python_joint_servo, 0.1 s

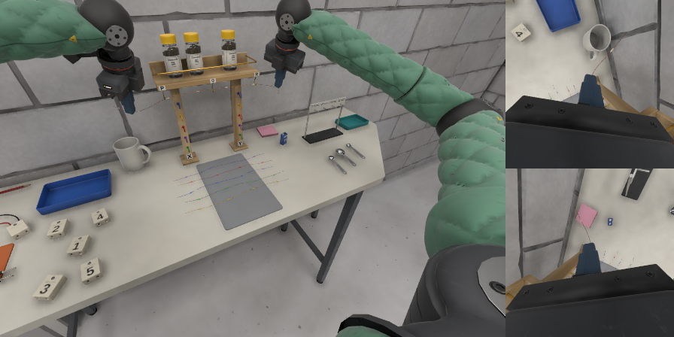R joints 78 67 -56 109 -106 101 97, 764 -484 255, 35 -11 -93, -83 -49 -26, 0. L joints 110 25 -96 103 -94 88 133, 784 -28 254, 36 8 -93, 78 -57 26, 0. Torso joints 583. Camera 138 -45 503, 68 -37 -63, -48 -88 0
right.servo_j([1.364, 1.168, -0.972, 1.896, -1.850, 1.761, 1.687])
right.gripper.move(0.000)
left.servo_j([1.920, 0.437, -1.671, 1.793, -1.639, 1.538, 2.323])
left.gripper.move(0.000)
torso.move(0.583)

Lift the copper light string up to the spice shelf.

right.servo_j([1.302, 1.207, -0.935, 1.891, -1.738, 1.633, 1.717])
left.servo_j([1.857, 0.492, -1.626, 1.832, -1.654, 1.414, 2.370])
